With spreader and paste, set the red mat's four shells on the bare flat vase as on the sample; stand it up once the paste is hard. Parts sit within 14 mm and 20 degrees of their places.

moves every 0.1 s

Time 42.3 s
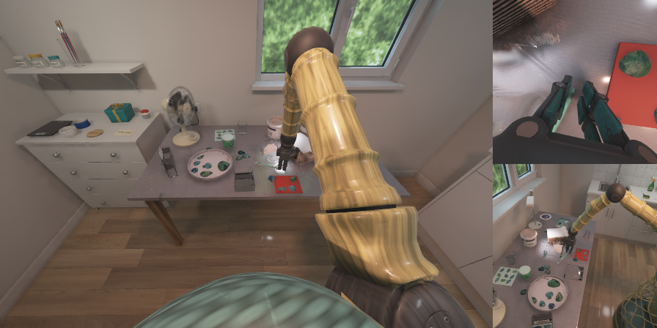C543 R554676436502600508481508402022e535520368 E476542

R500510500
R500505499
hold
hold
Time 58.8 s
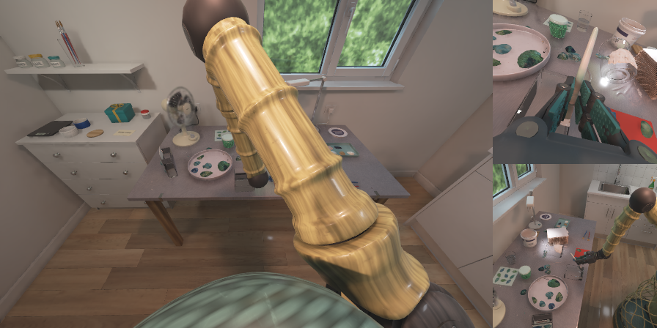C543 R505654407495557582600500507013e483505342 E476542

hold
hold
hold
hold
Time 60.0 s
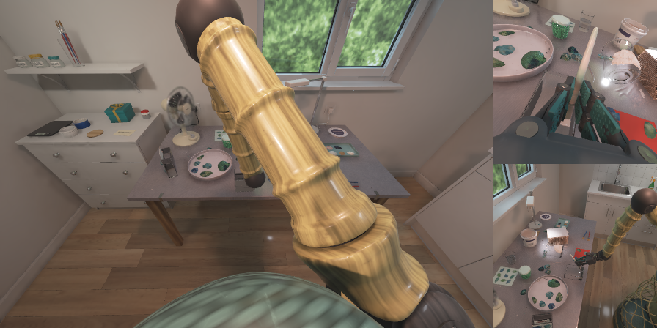C543 R502654407495558582600499507013e481505340 E476542

R492500499
R491500499
R492500499
R492500499
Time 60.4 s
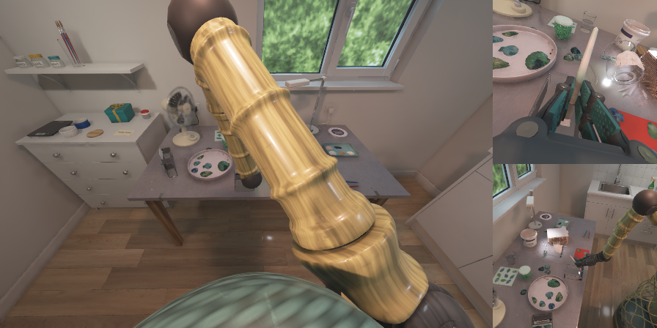C543 R499654406495558582600499507013e478505338 E476542

R491500500
R491500500
R491500500
R492500499
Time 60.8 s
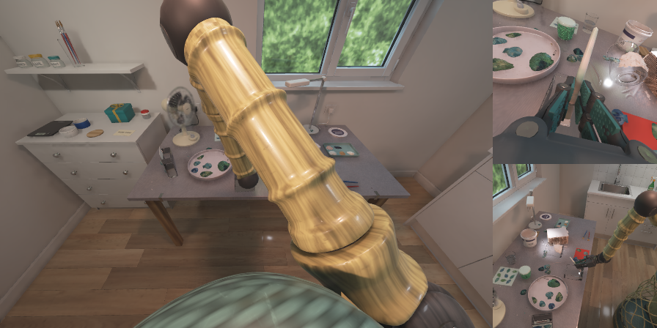C543 R495654406495558582600499507013e476505336 E476542

R492500499
R492500499
R491500499
R492500499
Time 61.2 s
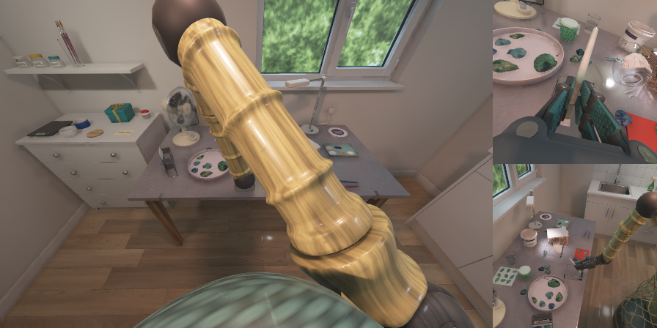C543 R492654406495558582600499507013e473505335 E476542

R492500499
R492500500
R491500500
R491500499
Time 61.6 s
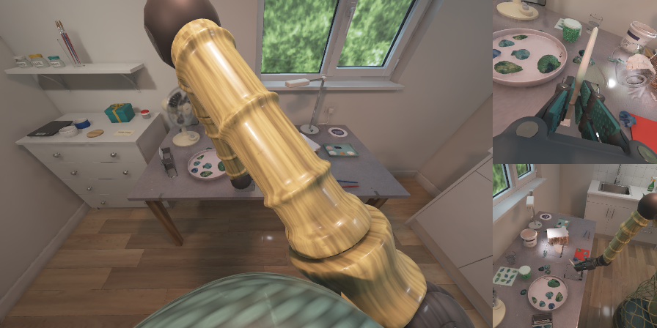C543 R488654406495558582600500507013e471505333 E476542

R492500499
R492500499
R492501500
R493501503
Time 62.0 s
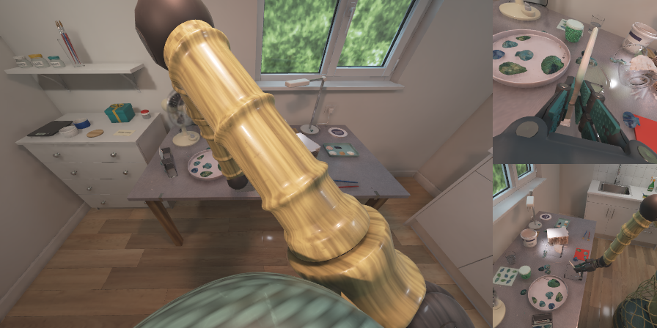C543 R485654406495558582600499507013e469505331 E476542

R494500506
R497500510
R499501512
R500500513
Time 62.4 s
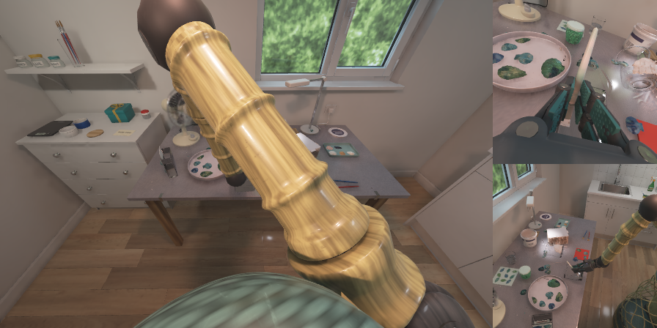C543 R483654410495558582600500507013e469506332 E476542

R502500511
R504500508
R506500503
R508500501
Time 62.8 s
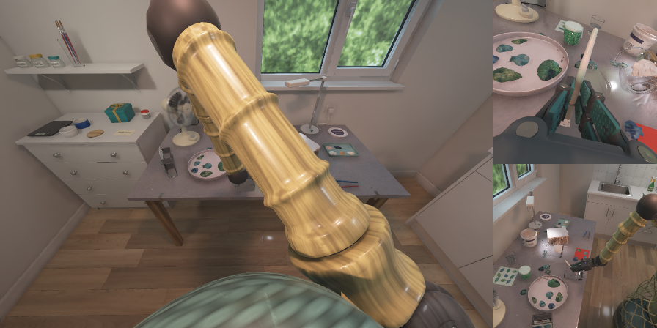C543 R485654412495557582600500507013e471506334 E476542

R508500500
R508500501
R508500500
R508500500
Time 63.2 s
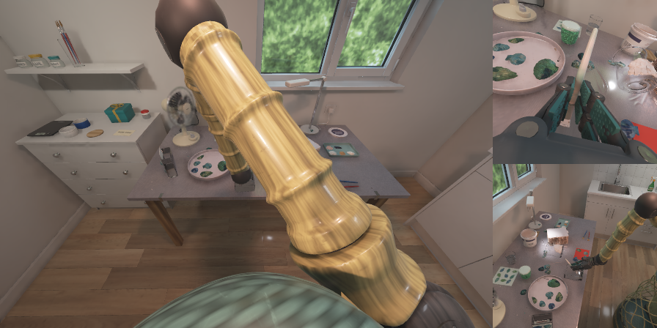C543 R489654413495557582600500507013e474506336 E476542

R509501501
R508501501
R508501500
R509501500
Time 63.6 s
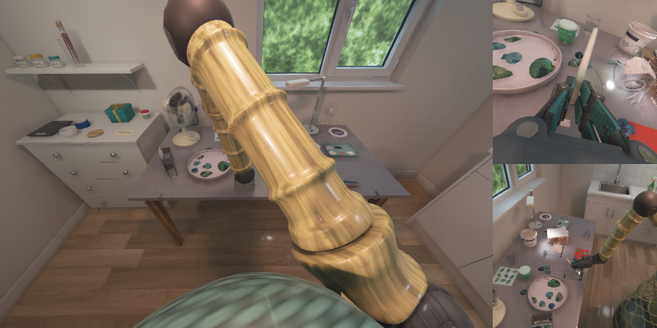C543 R492654413495558582600500506013e476506338 E476542

R509500501
R508500501
R507501501
R508501500
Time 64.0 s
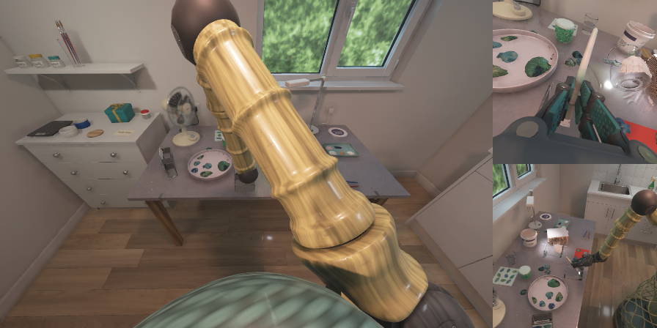C543 R495654413495558582600500506013e479505339 E476542

R509500500
R509500501
R508500501
R508500501
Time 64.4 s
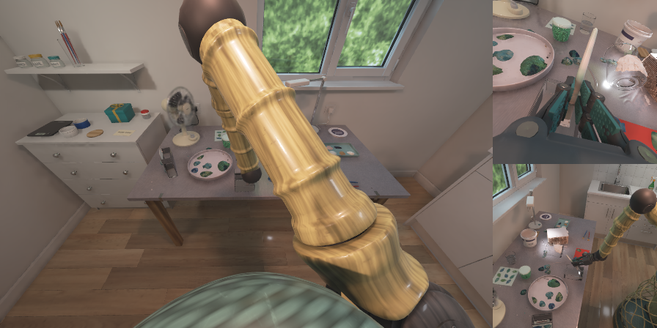C543 R499654413495558582600500507013e481505341 E476542

R508500501
R508501501
R508501500
R508500500
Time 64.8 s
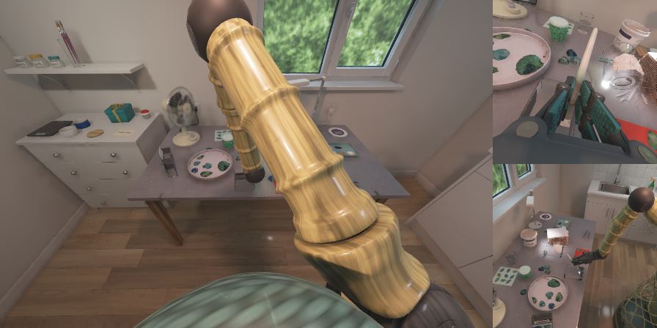C543 R502654414495557582600500506013e484505343 E476542

R507500500
R505500500
hold
hold
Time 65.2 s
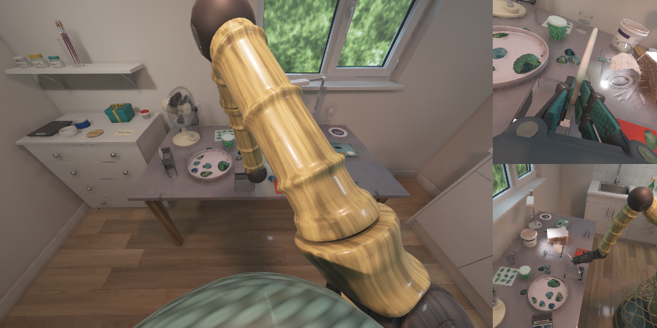C543 R504654414495558582600500507013e486505344 E476542

hold
hold
R500501500
hold
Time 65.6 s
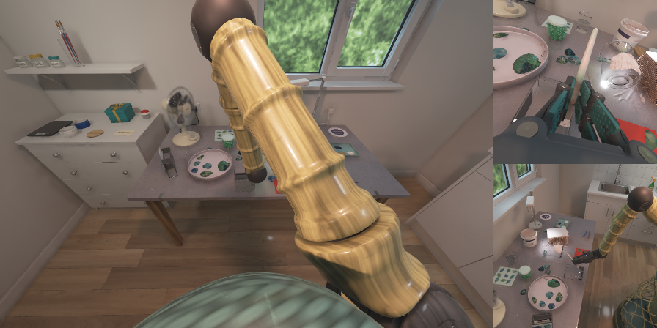C543 R504654414495558582600500507013e486505344 E476542

hold
R498501500
R495501500
R492501500
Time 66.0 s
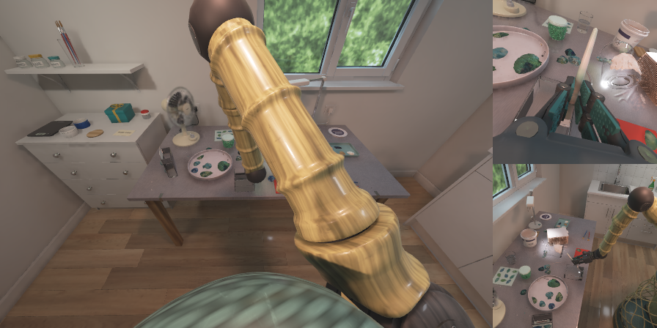C543 R503654414495558582600499507013e485505343 E476542

R492501500
R492501499
R492501499
R491501499
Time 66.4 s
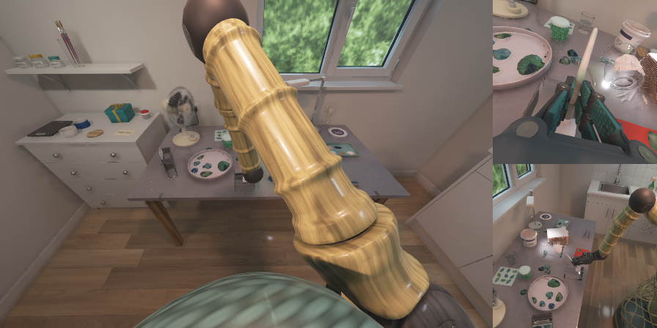C543 R500654413495558582600499507013e483505342 E476542

R491501499
R491501499
R492501499
R492501499
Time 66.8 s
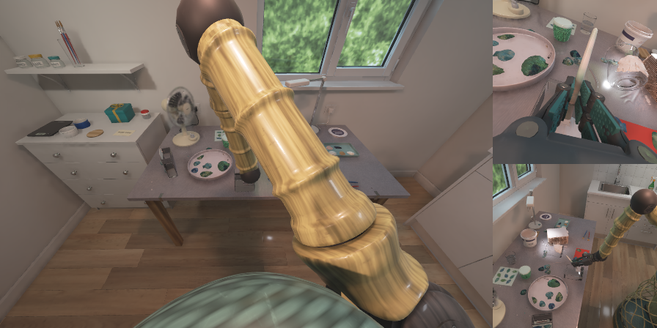C543 R497654413495558582600499507013e481505341 E476542

R491501500
R491501500
R492501500
R492501499
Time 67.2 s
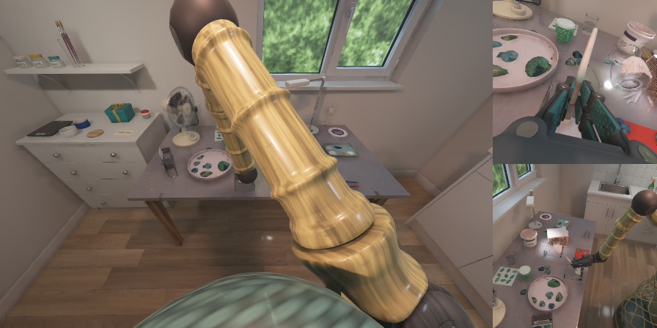C543 R494654413495558582600499507013e478505339 E476542

R492501499
R491501499
R491501500
R491500500
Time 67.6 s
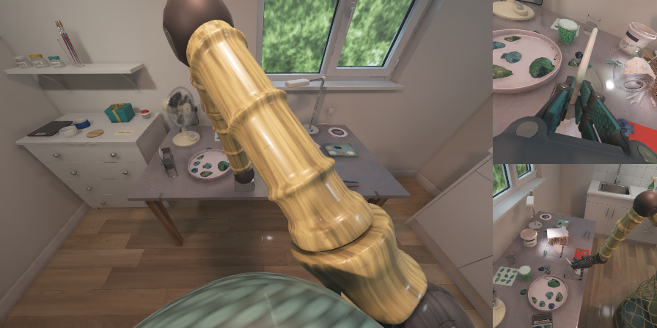C543 R491654413495558582600499507013e476506338 E476542

R492500499
R493501499
R493501499
R492501500
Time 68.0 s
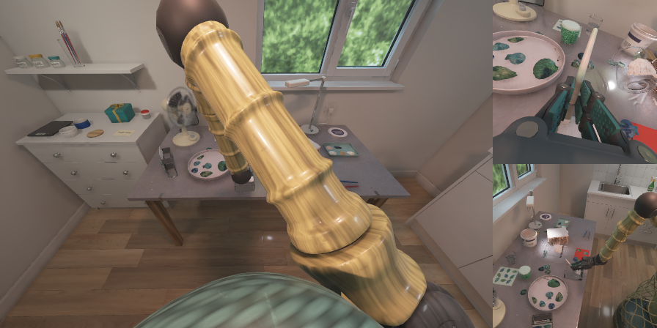C543 R488654413495558582600499507013e474506336 E476542

R492500500
R492501499
R492501499
R492501499
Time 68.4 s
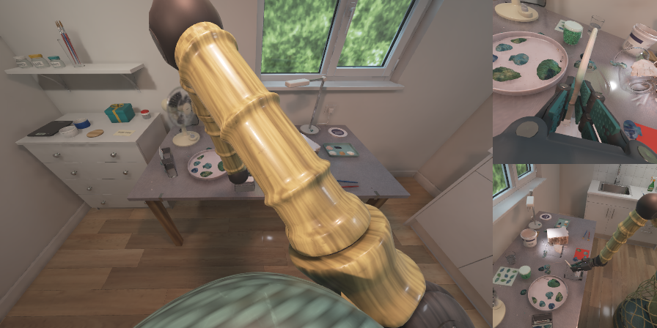C543 R485654412495558582600499507013e472506334 E476542

R492500500
R493500500
hold
hold
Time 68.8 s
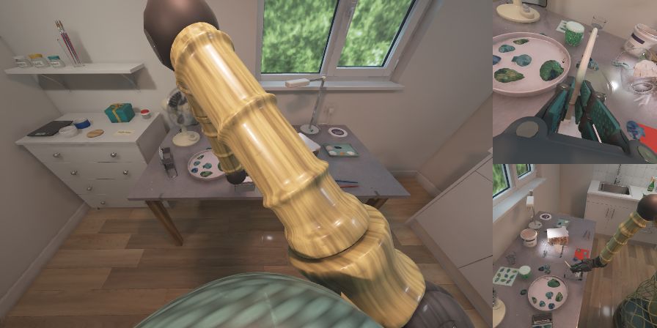C543 R483654412495558582600499507013e470506333 E476542

hold
R501496497e506495501
R501493493e511490501
R502493487e517488504
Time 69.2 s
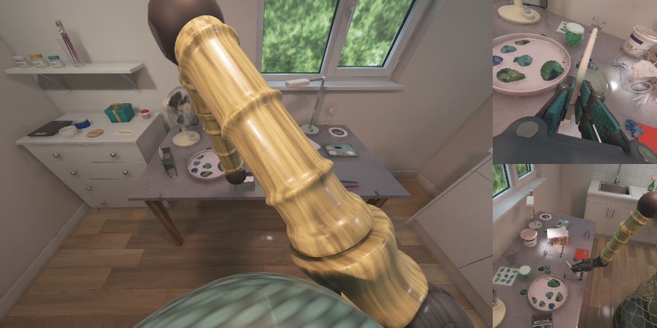C543 R483652410495557582600500507013e473504333 E476542

R502498483e520491508
R502504487e517497512
R501507494e513502512
hold
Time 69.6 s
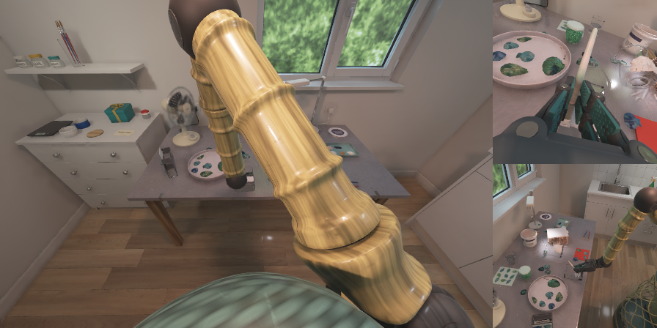C543 R484654406495557582600500506013e480502337 E476542

hold
hold
hold
hold
